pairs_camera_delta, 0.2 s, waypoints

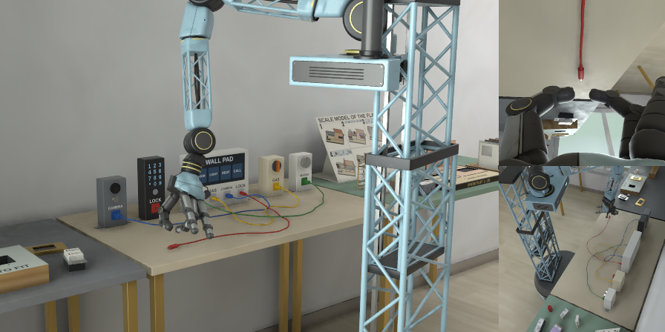R -224 190 2021, -27 95 -18, 71 7 -70, 23, tips 0 -24 158, 30 125 157, 0 22 160, -30 124 158. Base. Camera 638, 1 -98 -20

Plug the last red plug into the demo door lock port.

position x=+2 y=+5 z=+0 rotation rx=-0.1 ry=-1.4 rz=-0.3 grip=-1 thumb thumb_x=+0 thumb_y=+0 thumb_z=+0 index index_x=+0 index_y=-1 index_z=+0 middle middle_x=+0 middle_y=+0 middle_z=+0 ring ring_x=+0 ring_y=+1 ring_z=-1 | base forward=+0 left=+0 turn_left=+0.0
